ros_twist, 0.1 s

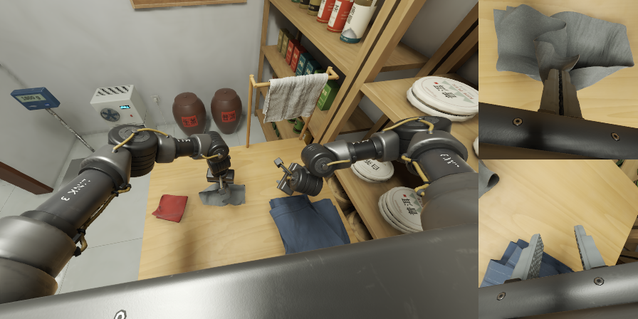R 460 -245 985, 57 0 -82, 64 -63 44, 42. L 507 9 892, 6 0 -100, 23 97 1, 2. Base. Head -9 54. Camera 122 -11 1624, 58 -9 -81, -15 -99 0

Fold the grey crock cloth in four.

right_twist: {linear: {x: 0.000, y: 0.000, z: 0.000}, angular: {x: 0.00, y: 0.00, z: 0.00}}
right_gripper: {position: 0.042}
left_twist: {linear: {x: -0.017, y: -0.065, z: -0.060}, angular: {x: 0.00, y: 0.00, z: 0.00}}
left_gripper: {position: 0.005}
cmd_vel: {linear: {x: 0.000, y: 0.000}, angular: {z: 0.00}}
head: {pan: 0.00, tilt: 0.00}
